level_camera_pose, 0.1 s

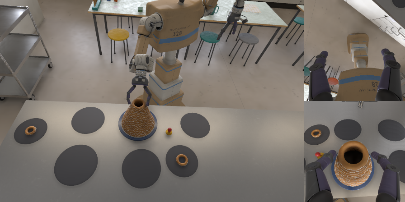R -16 781 627, -4 67 -75, -100 1 6, 86, tips 0 -51 146, 0 51 147. L 522 581 1053, 0 100 -1, -82 0 -57, 126, tips 0 75 146, 0 -74 147. Base. Camera 994, 6 77 63, 100 -8 0
R496695407496567425400501506086t500500500i500500500 L630645513500600499418500443126t500500500i500500500 B500500500

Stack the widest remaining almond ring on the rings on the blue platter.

R496693407496567425400501506083t500501500i500497500
